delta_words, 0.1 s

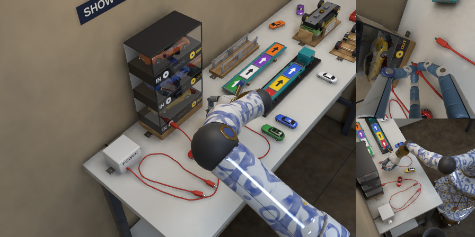R 62 899 856, -47 70 54, 46 72 -53, 4, tips 0 -6 143, 12 4 145, -11 3 145. Base. Camera 955, -4 73 68, 100 6 0

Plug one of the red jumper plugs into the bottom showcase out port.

R right 7 up 8 near 7 tipaway 1 ccw 7 close 4t500507496i479494488m522494487 B500500500
